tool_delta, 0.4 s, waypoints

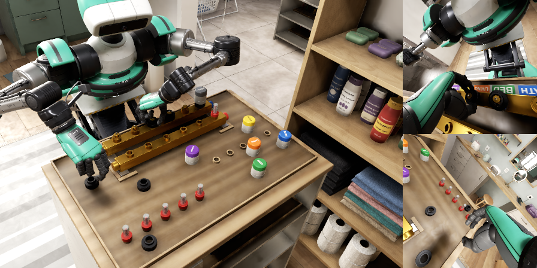R -232 685 620, 0 100 0, 84 0 -54, 28, tips 15 25 124, 24 68 125, 6 68 126, -10 40 66, -21 39 59. L -115 767 932, 0 100 0, 95 0 -31, 31, tips 13 -25 123, 24 -71 125, 6 -72 125, -10 -40 62, -21 -39 57. Base. Camera 1707, 4 66 75, 100 -6 0

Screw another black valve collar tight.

R500500500500500500499t500500500i500500500m500500500r500500500l500500500 L499500500500500539485t507470489i498518495m500517494r500499496l500499497 B500500500
